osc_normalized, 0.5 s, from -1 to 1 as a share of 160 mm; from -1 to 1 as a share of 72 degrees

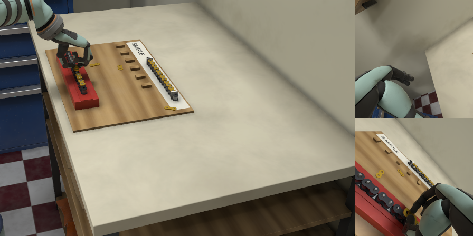R 361 -447 881, 0 0 -100, 89 -46 0, 0, tips 15 29 91, 16 46 92, 6 37 56. L 466 -56 1175, 0 0 -100, -100 0 0, 81, tips 13 10 103, 18 -89 104, 3 -90 105. Camera -212 -1378 1426, 59 60 -54, 73 -69 4

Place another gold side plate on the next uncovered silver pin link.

[-0.001, -0.001, -0.056, 0.005, 0.023, 0.001, 0.99, 0.000, 0.000, 0.000, 0.000, 0.000, 0.000, 0.000, 0.000, 0.000, 0.000, 0.000, 0.000, 0.000, 0.000, 0.000, -1.00, 0.000, 0.000, 0.000, 0.000, 0.000, 0.000, 0.000, 0.000, 0.000]
